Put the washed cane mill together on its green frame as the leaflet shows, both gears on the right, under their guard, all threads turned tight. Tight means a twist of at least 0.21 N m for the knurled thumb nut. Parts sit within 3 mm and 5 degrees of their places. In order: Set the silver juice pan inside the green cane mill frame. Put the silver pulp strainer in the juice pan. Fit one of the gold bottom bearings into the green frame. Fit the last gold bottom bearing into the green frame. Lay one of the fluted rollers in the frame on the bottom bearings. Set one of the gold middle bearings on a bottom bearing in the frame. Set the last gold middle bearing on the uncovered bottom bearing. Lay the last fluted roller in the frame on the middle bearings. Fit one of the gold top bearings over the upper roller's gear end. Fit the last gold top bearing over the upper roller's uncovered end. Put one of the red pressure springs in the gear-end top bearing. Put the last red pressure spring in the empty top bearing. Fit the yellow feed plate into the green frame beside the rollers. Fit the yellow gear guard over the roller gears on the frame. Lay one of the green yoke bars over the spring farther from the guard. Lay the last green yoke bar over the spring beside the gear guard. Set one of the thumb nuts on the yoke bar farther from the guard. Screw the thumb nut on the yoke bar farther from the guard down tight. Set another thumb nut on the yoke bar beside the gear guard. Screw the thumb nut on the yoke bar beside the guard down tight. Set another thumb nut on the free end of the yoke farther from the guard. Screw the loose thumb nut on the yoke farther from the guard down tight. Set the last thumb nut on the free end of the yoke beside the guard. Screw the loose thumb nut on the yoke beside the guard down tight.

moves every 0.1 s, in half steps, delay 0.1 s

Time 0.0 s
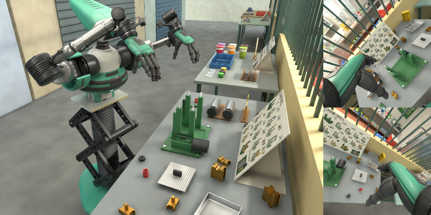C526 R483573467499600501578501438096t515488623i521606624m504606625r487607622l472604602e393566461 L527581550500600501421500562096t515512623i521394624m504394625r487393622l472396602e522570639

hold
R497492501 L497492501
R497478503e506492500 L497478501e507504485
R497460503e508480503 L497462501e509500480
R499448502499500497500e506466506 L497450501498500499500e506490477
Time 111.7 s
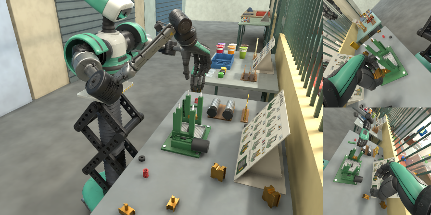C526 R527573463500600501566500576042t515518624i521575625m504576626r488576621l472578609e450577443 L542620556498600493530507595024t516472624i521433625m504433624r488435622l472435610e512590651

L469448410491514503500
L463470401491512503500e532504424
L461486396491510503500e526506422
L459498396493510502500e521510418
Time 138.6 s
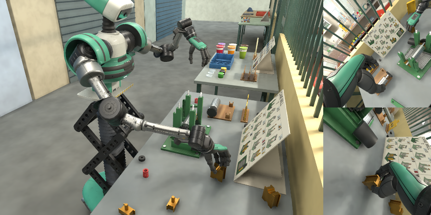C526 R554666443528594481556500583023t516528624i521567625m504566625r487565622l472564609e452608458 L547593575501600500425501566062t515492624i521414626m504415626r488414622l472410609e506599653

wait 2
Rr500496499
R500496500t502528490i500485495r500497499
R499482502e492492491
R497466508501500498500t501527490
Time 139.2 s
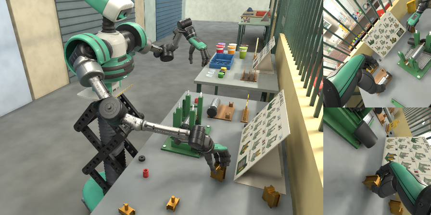C526 R554666443527594481556500583023t516528624i521567625m504565626r487564622l472563609e452607458 L547593575501600500425501566062t515492624i521414626m504415626r488414622l472410609e506599653

R494448525501498496500t500526490
R487438546503494497500t500526491i499486496m500491497
R485430565505494497500m500492497
R485426575505494497500
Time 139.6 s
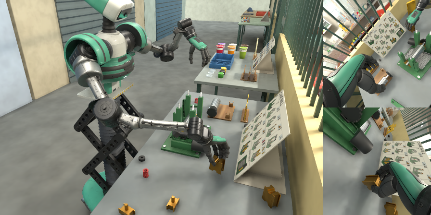C526 R552655450530594483554498584023t516528624i521567625m504565626r488564622l472563609e446607453 L547593575501600500425501566062t515492624i521414626m504415626r488414622l472410609e506599653

R488428580505492497500
R492428580505492497500t499525491
R496428581505492497500
R496428581506492496500
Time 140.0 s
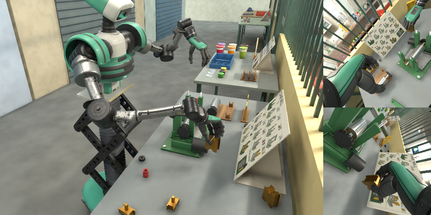C526 R550642465532594487550495586023t516528624i520567626m503565626r488564622l472563609e443607452 L547593575501600500425501566062t515492624i521414626m504415626r488414622l472410609e506599653

R496430583506494496500
R497432585505494497500t499524492e516488501
R496434587505492497500
R494436587505492497500
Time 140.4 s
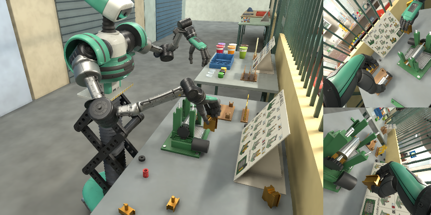C526 R549627485535594493545490589023t516528624i520567626m503565626r488564622l472563609e447605452 L547593575501600500425501566062t515492624i521414626m504415626r488414622l472410609e506599653

R492440588505492497500t498524492
R489440589505494497500
R484446592505494497500i500487496m501492497
R481450595506492496500
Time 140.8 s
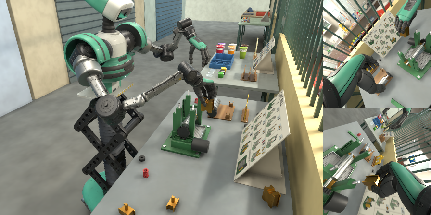C526 R548614504536593498540486591023t515527624i520566625m503565626r487564622l472563609e452604455 L547593575501600500425501566062t515492624i521414626m504415626r488414622l472410609e506599653

R477458595505492497500
R471464594505492497500
R466472588505492497500
R465482581505494497500
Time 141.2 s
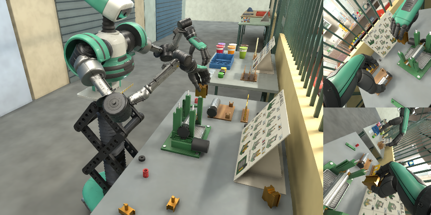C526 R543607522538592503535483592023t515527624i521566625m504565626r487564622l472563609e457604459 L547593575501600500425501566062t515492624i521414626m504415626r488414622l472410609e506599653

R475496557505496497500
R483508532
R492510512
R496502505
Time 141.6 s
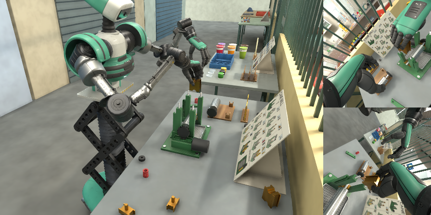C526 R538606535539592506532480593023t515527624i521566625m504565626r487565622l472563609e458606462 L547593575501600500425501566062t515492624i521414626m504415626r488414622l472410609e506599653

hold
R497496501500498500500
hold
hold
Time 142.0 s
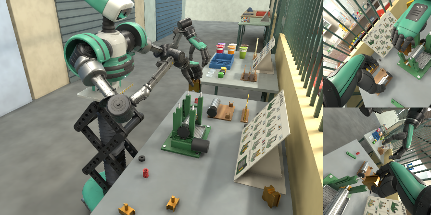C526 R537607536539592507531480593023t515527624i521566625m504565626r487565622l472563609e458607462 L547593575501600500425501566062t515492624i521414626m504415626r488414622l472410609e506599653

R500498500501500498500
R497500503499498496500
R494504504500498494500
R494506504500498494500
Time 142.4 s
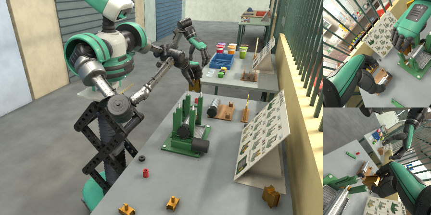C526 R537608536540591507530479593023t515527624i521566625m504565626r487565622l472563609e457607462 L547593575501600500425501566062t515492624i521414626m504415626r488414622l472410609e506599653

R497508501
R498508499
R498510499
R497508501
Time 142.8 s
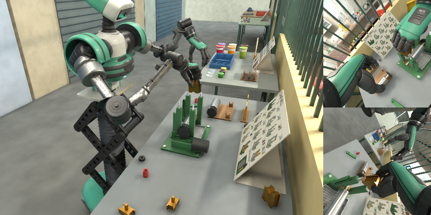C526 R537610536542590508529479593023t515527624i521566625m504565626r487565622l472563609e456609462 L547593575501600500425501566062t515492624i521414626m504415626r488414622l472410609e506599653

R499508502
R500508500500500500500
R498508499
R498506499
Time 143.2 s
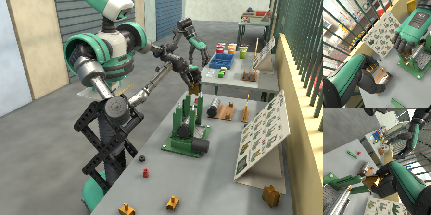C526 R537612537542591508529479593023t515527624i521566625m504565626r487565622l472563609e455610462 L547593575501600500425501566062t515492624i521414626m504415626r488414622l472410609e506599653

R497506501
R498508499r500498500
R498506499
R500504500
